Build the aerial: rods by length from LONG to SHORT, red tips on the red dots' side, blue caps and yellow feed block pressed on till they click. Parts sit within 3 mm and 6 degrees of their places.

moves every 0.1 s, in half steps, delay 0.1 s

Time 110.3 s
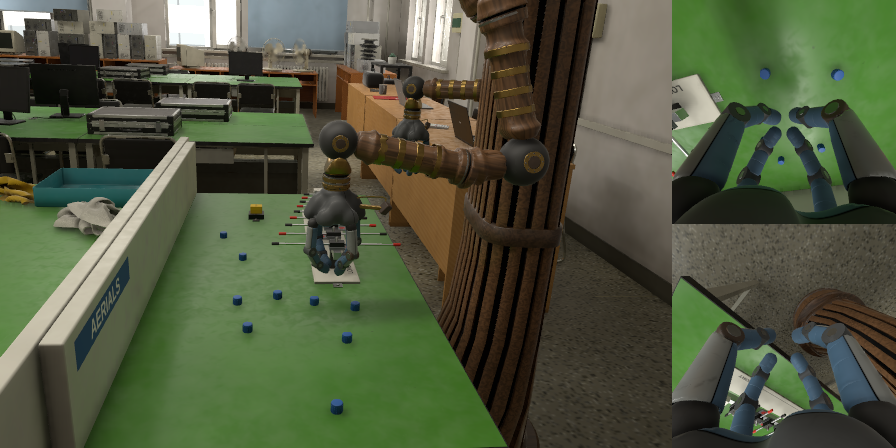C519 R570616761500600500511500401039t500471679i529500679m500529679r471500679e663532716 L506627549500600501563501422030t500526678i523500677m500477677r477500677e608566567

L508518369498486501500
L506518368497486499500m500499500
L506520368497486499500
L504520374496488500500
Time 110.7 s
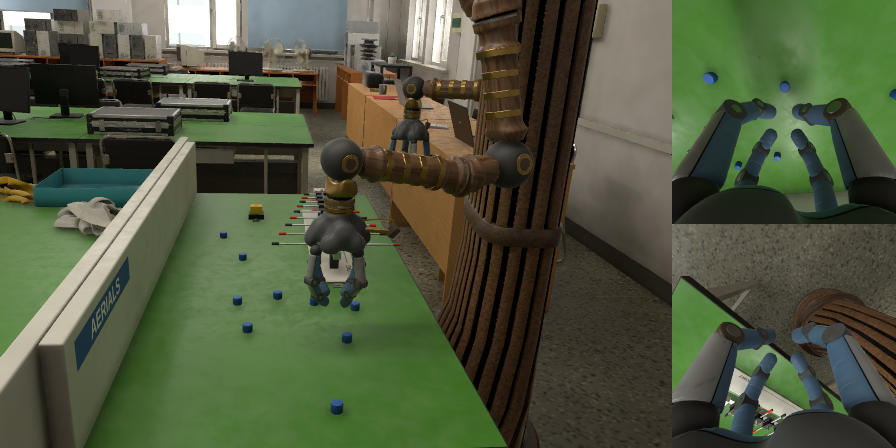C519 R570616761500600500511500401039t500471679i529500679m500529679r471500679e663532716 L508630524500600502569501428039t500530679i529500679m500471679r471500679e599568569

L505520382496490500500
L505520391496490500500
L503518404
L504516413497496499500
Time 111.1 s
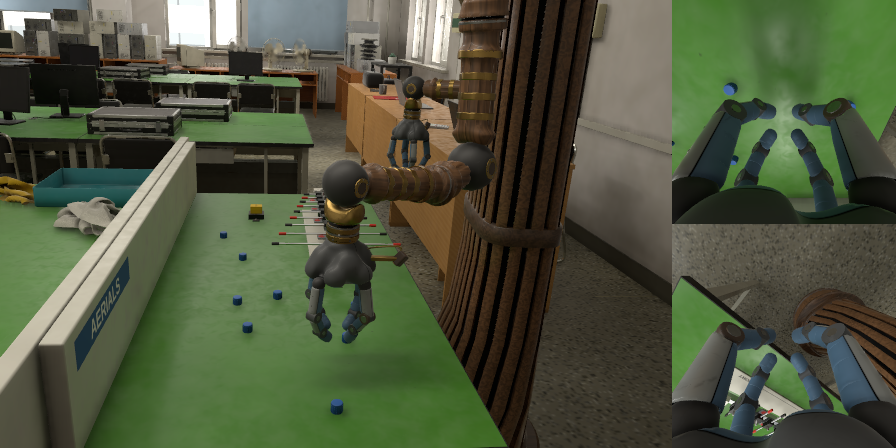C519 R570616760500600500511500401039t500471679i529500679m500529679r471500679e663532716 L510635494499600502576502435039t500530679i529500679m500471679r471500679e578570571

L503518416496496498500
L502522414496496498500e382478482
L502524414e395472465
L503526427495498498500e426474459
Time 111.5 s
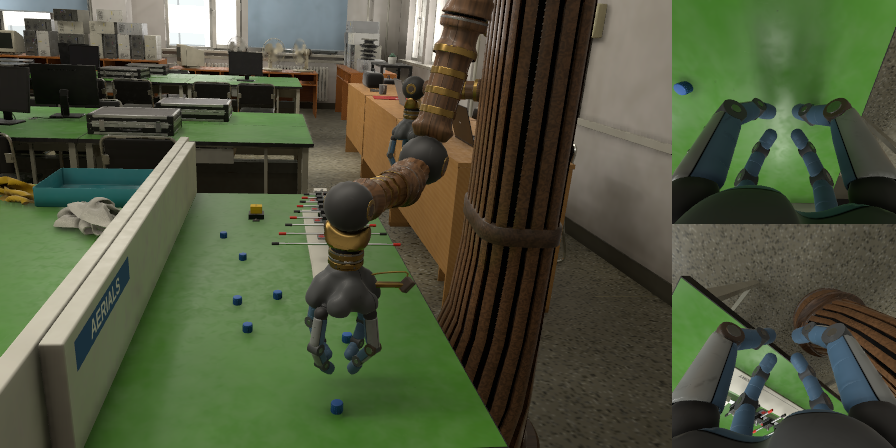C519 R570616761500600500511500401039t500471679i529500679m500529679r471500679e663532716 L511640475499600502578502437039t500530679i529500679m500471679r471500679e551567570

L501528444
L499524470
L500518491497500499500
L498510501
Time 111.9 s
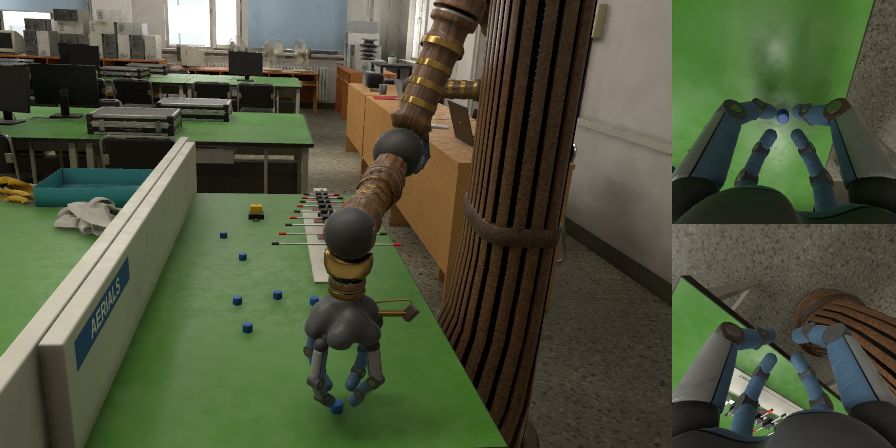C519 R570616760500600500511500401039t500471679i529500679m500529679r471500679e663532716 L512646463499600501578501438039t500530679i529500679m500471679r471500679e539563562

hold
L498498501
hold
hold
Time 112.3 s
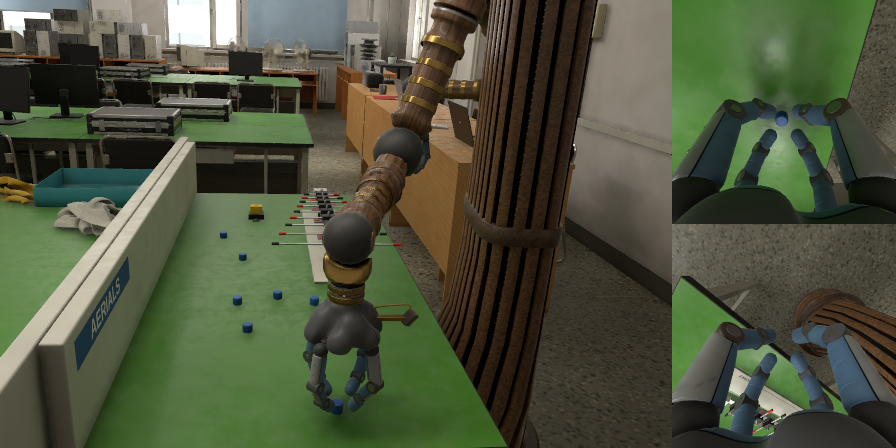C519 R570616760500600500511500401039t500471679i529500679m500529679r471500679e663532716 L512648463500600501578501438039t500530679i529500679m500471679r471500679e539563561

hold
L499498503
L498498504
hold
L501500502
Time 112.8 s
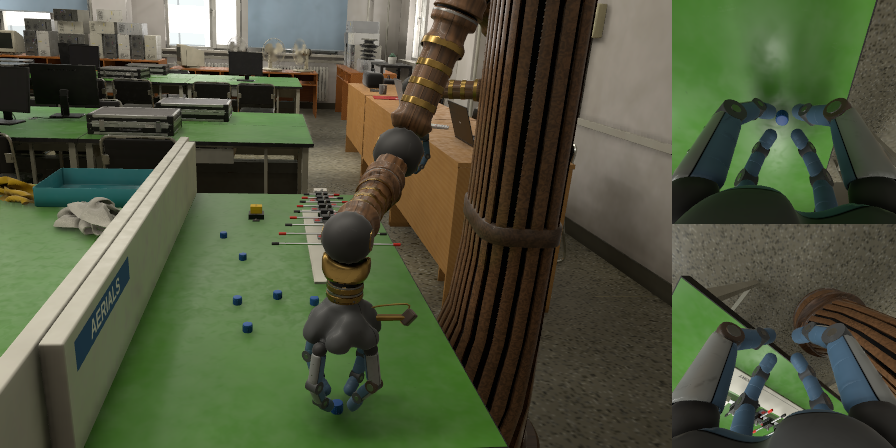C519 R570616760500600500511500401039t500471679i529500679m500529679r471500679e663532716 L511648463500600500578501438039t500530679i529500679m500471679r471500679e539563562

hold
hold
L499510503t500495500i495500500m500505500r504500500
L498522505t500489500i490500500m500510500r510500500
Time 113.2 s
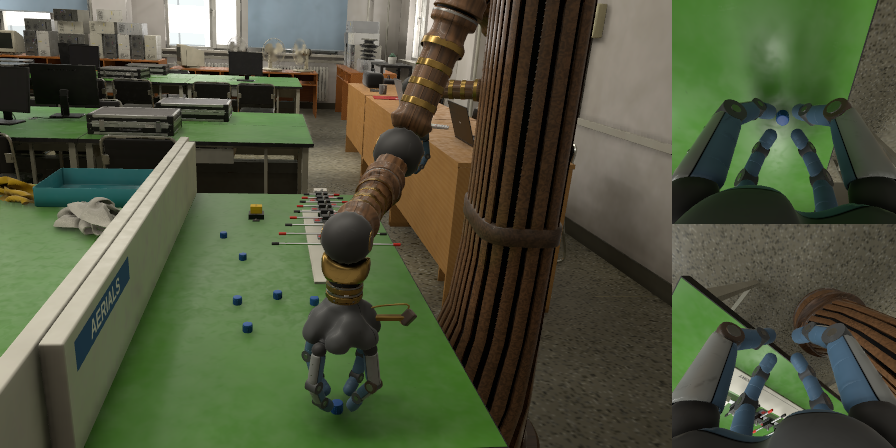C519 R570616760500600500511500401039t500471679i529500679m500529679r471500679e663532716 L511648463500600500578501438039t500530679i529500679m500471679r471500679e539563562

L500518504t500488500i488500500m500512500r512500500
L501508502497500499500t500489495i484500492m500516492r516500492
Lt500498499i497500499m500502499r502500499
L501500502500500500500t500494497i492500496m500508496r508500496
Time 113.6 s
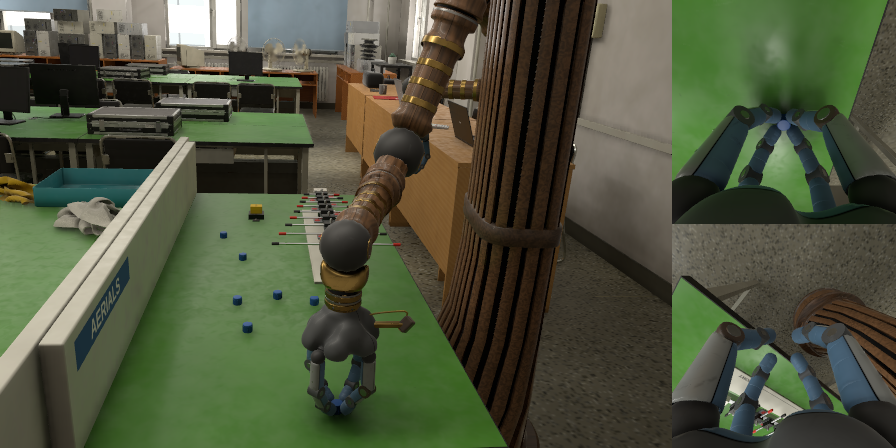C519 R570616760500600500511500401039t500471679i529500679m500529679r471500679e663532716 L511652464500600500578500438016t500518678i518500678m500482678r482500678e540563562

Lt500481489i474500484m500527484r527500484
L503496501t500467477i456500464m500545464r545500464
L501484502t500461469i449500451m500552451r552500451
L500470509t500463470i450500453m500550453r550500453
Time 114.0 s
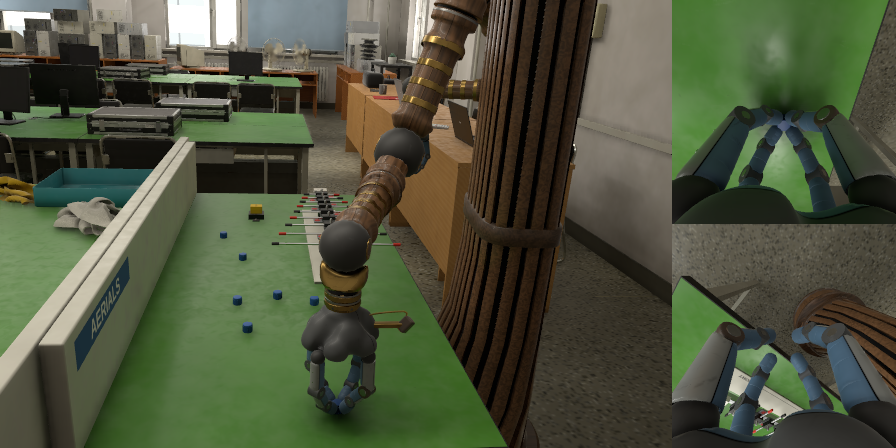C519 R570616760500600500511500401039t500471679i529500679m500529679r471500679e663532716 L511652464500600500578500438013t500516678i516500677m500483677r484500677e540563562

L500458537t500465472i452500456m500549455r548500456
L501450566t500466473i453500458m500548457r547500458
L500454578t500466474i454500459m500547458r546500459
L501464580t500467474m500547459r546500460
